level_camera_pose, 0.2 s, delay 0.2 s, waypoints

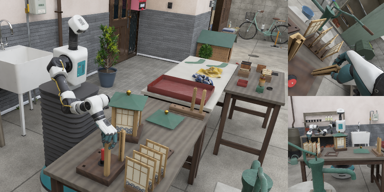R -118 785 1131, -6 98 -19, 90 -3 -44, 18, tips 15 30 124, 24 63 125, 6 64 125, -10 38 58, -21 40 52. Base. Camera 1758, 3 40 91, 100 -8 0
R470696533494598481590497456018t500500500i500500500m500500500r500500500l500500500 B500500500

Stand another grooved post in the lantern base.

R470698533493598482590498457005t500506498i499497499m500497499r500499500
